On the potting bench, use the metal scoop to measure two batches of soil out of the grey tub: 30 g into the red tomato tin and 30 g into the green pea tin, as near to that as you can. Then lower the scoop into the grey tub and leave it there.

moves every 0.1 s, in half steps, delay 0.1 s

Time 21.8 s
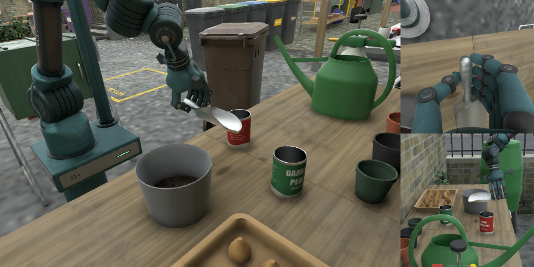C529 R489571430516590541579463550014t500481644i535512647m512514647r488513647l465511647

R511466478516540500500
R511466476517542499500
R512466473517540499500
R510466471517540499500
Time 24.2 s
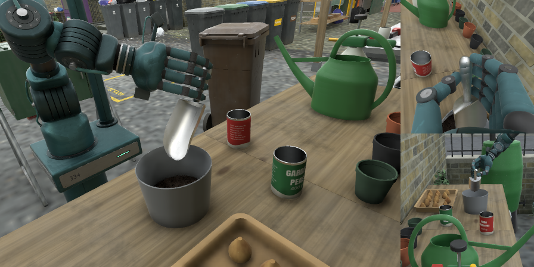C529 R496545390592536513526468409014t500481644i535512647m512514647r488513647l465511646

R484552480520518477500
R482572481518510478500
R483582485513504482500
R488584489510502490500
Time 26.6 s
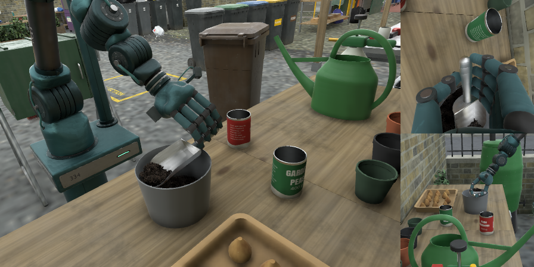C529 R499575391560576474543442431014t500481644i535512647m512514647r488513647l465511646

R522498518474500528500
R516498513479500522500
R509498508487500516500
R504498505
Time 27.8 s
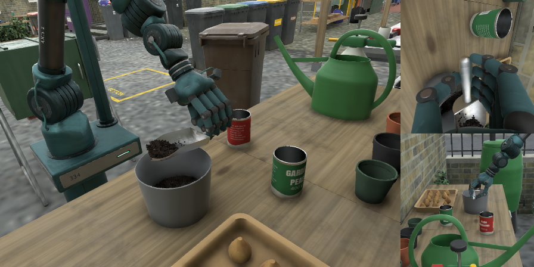C529 R503575395545580461554441441014t500481644i535512647m512514647r488513647l465511646

hold
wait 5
R502498499500502500500
R506494495503508498500
R513486490505514493500
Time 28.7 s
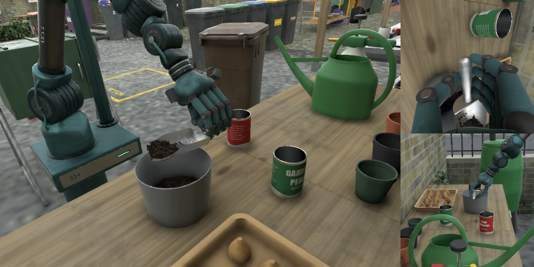C529 R503575394545580461554441440014t500481644i535512646m512514647r488513647l465512647

R519478482508522491500
R523472477511528488500
R524470473512530486500
R519470472512528486500
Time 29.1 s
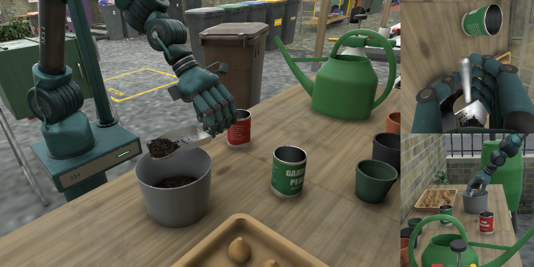C529 R507571391544580459540442429014t500481644i535512646m512514647r488513647l465512647

R513476477508524488500
R508482484505516491500
R505492493502508496500
hold
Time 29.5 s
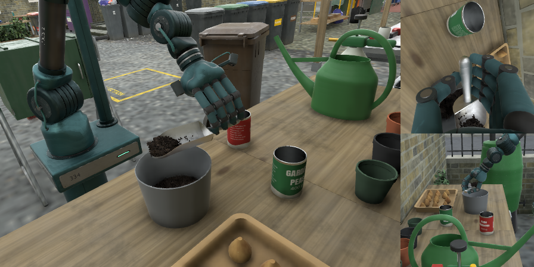C529 R509567387544579457525443422014t500481644i535512646m512514647r488513647l465512647

hold
hold
hold
hold
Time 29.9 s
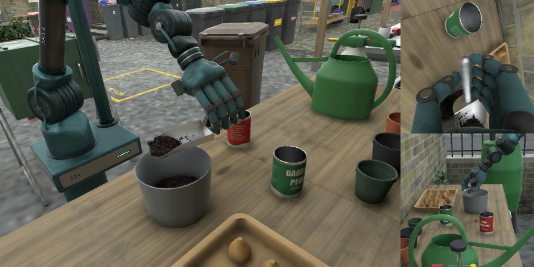C529 R510566387544579457525443421014t500481644i535512646m512514647r488513647l465512647

hold
R500498500498500504500
R501498502496500508500
R507496505492500516500
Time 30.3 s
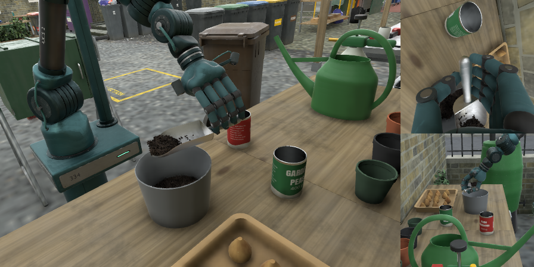C529 R510566387543579456526443422014t500481644i535512646m512514647r488513647l465512647

R512492508489502524500
R522486518486500531500
R537482540483502536500
R554480562484502538500
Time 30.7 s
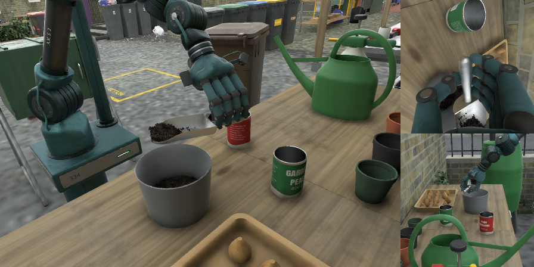C529 R513564390528582450536443426014t500481644i535512646m512514647r488513647l465512647

R570486585486502531500
R575494594492502519500
R578502601
R578506599498502501500
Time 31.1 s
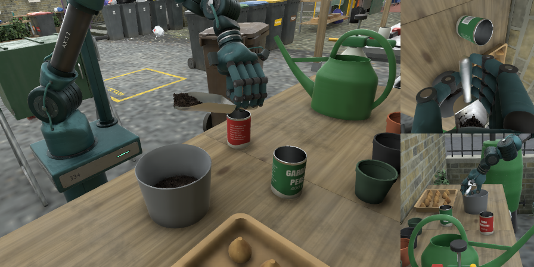C529 R526563407516582445543444429014t500481644i535512646m512514647r488513647l465512647

R578512599501502494500
R577516597503502490500
R574520597506500488500t500525489i500490496m500483492l500491496
R574522597506500485500
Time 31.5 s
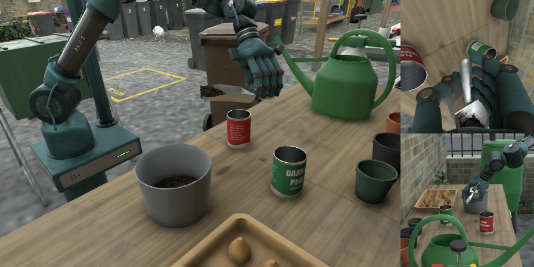C529 R541565426519582446539443428014t500481644i535512646m512514647r488513647l465512647

R573526598506500485500
R572530596506502485500
R572538594506502485500
R568544589506502485500
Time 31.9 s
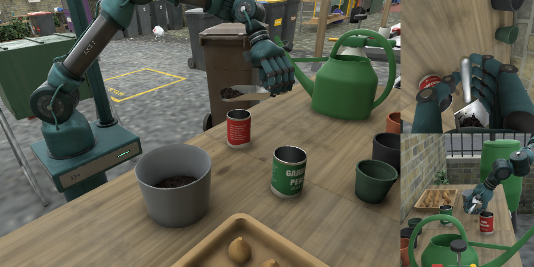C529 R555571444527582449533443425014t500481644i535512646m512514646r488513647l465511647

R552544571506500482500
R534538549508500478500
R509510521512500470500
R494486505515500465500
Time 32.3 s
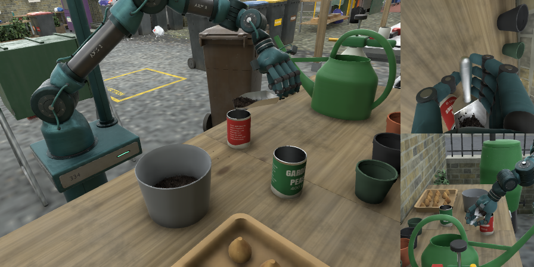C529 R563578455538580453524443422014t500481644i535512646m512514646r488513647l465511647

R479464493514500463500
R478464492514498466500
R479470493512498473500
R481474492511500476500
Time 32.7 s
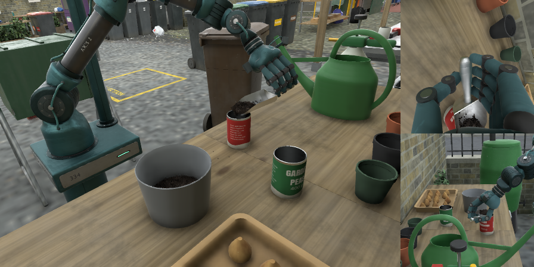C529 R560572454556573460512446417014t500481644i535512646m512514646r488513647l465511646

R482478494510500477500
R481478492510500477500
R481480492508500478500
R481480492508500478500
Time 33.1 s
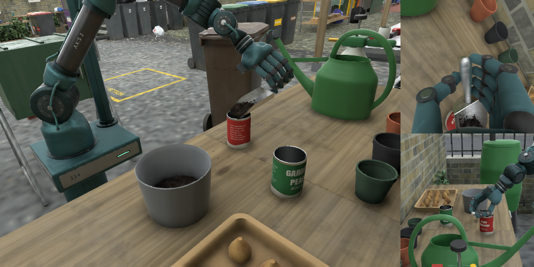C529 R557568452566566465504450414014t500481644i535511646m512514646r488513647l465511646

R481478492510500477500
R481478492510500477500
R481478492508500478500
R481478492508500478500
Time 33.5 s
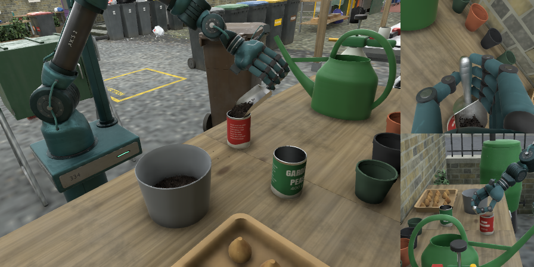C529 R553563451576557468497455411014t500481644i535511646m512514646r488513647l465511646

R479476493508500478500
R478476492508500478500
R478478492508500478500
R478478492510502477500i500491497m500483492
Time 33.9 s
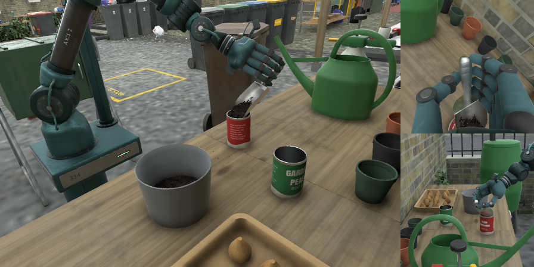C529 R549559450583547471491461409014t500481644i535511646m512514646r488513647l465511646

R478478492510502477500
R477478490508500478500
R476478489508500478500
R473480488510500477500
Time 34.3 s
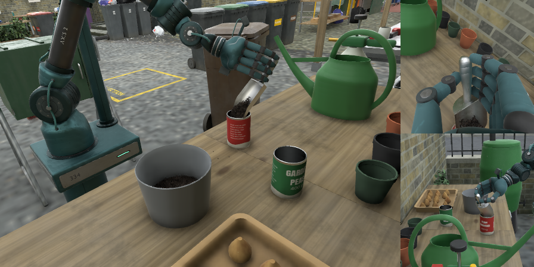C529 R545554448589536474485468406014t500481644i535512647m512514646r488513647l465511646

R466480486512500473500
R461478483512500467500
R456478484514500466500
R460482485512500467500
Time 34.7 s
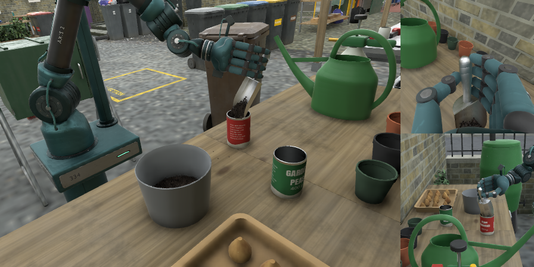C529 R538550445595519476480479404014t500481644i535512647m512514646r488513647l465511646

R467488488510502474500
R478494492506500482500
R489496496503500490500
R495498497
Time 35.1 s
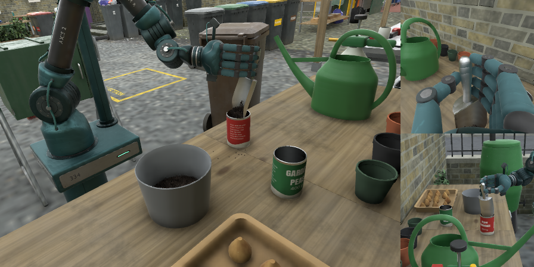C529 R533548443597508477478487403014t500481644i535512647m512514646r488513647l465511646

hold
hold
hold
hold
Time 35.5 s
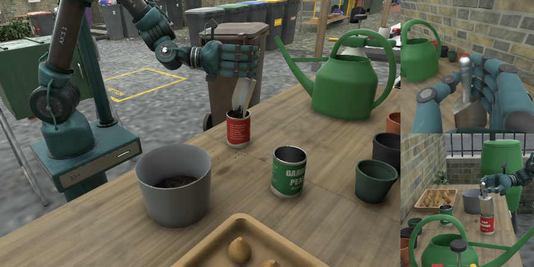C529 R533548443597507476478487403014t500481644i535512647m512514646r488513647l465511646

hold
hold
hold
hold
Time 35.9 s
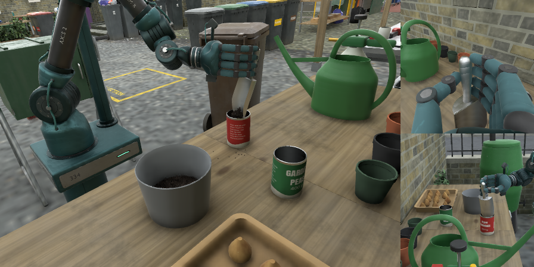C529 R533548443597507476477487403014t500481644i535512647m512514646r488513647l465511646

R506496501498502504500
R511492501496502508500
R520484499495506517500
R528476493493510523500
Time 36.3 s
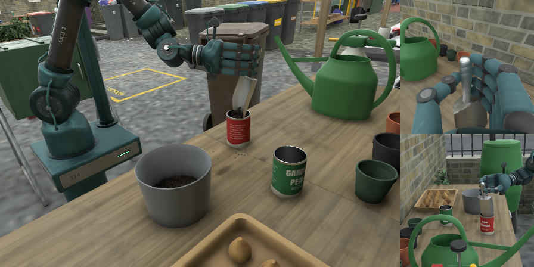C529 R535547443596512474476484404014t500481644i535512647m512514646r488513647l465511646

R530468484491514530500
R530466471489518534500
R523466451490522536500
R515470435491524537500
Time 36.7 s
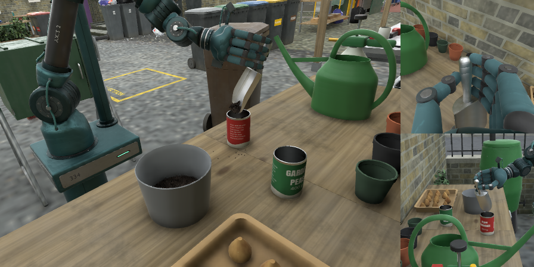C529 R541541438588529463470472409014t500481644i535512647m512514646r488513647l465511646

R500472413493526533500l500493497
R488476398496530531500
R473482386497530522500
R463484386500530516500
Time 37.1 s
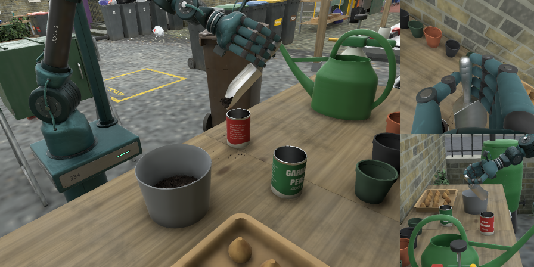C529 R539537419573544447461463416014t500481644i535512647m512514646r488513647l465511646

R454486384499530508500
R449488387501528504500
R443492390499528498500
R437494395499526496500
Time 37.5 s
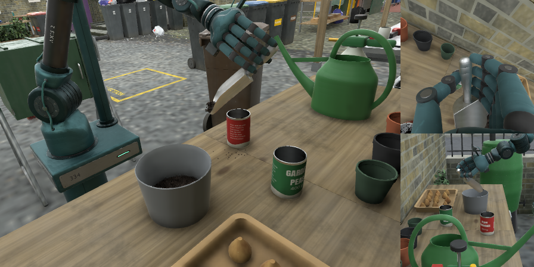C529 R529535397560546435447462424014t500481644i535512647m512514646r488513647l465511646

R432500398498526491500
R428502399497526490500
R426510403494528487500
R424518407493528485500
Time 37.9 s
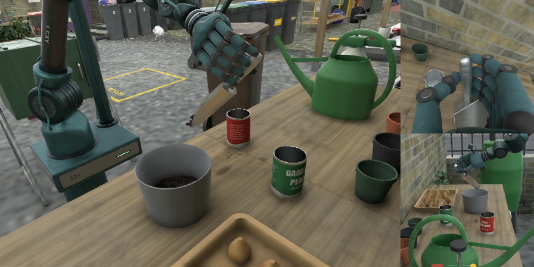C529 R515535378551541425433465435014t500481644i535512647m512514646r488513647l465511646

R423536416494528482500
R423554426492528481500
R433574451489524476500
R447586475486518473500
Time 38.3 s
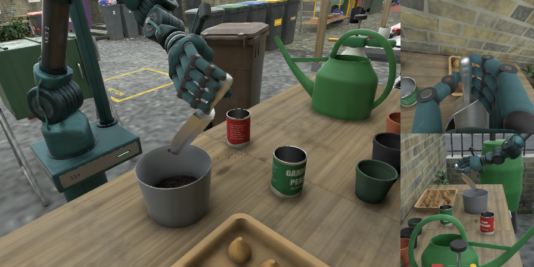C529 R501544364542531415418472450014t500481644i535512647m512514646r488513647l465511646

R466590499486510476500
R478590507488504482500
R487586510
R491576507
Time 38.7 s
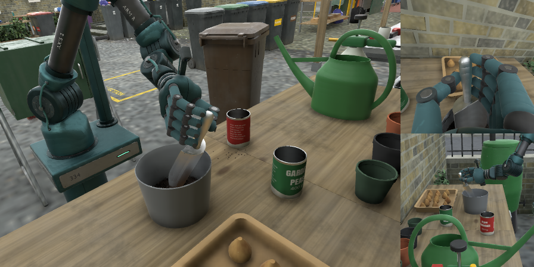C529 R496561364542519411413479454014t500481644i535512647m512514646r488513647l465511646

R492558503505502506500
R492542503510502515500
R492530503516502526500
R495528504518500532500
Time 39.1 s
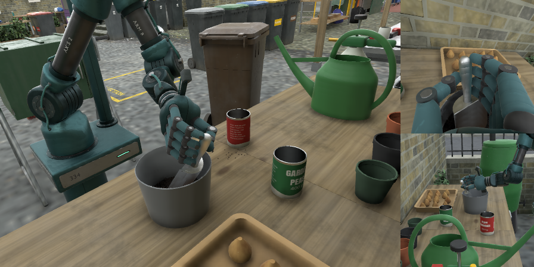C529 R494570365539526412415474454014t500481644i535512647m512514646r488513647l465511646

R494528505519500533500
R491528505518500532500
R492524506518500529500
R495518504517500528500
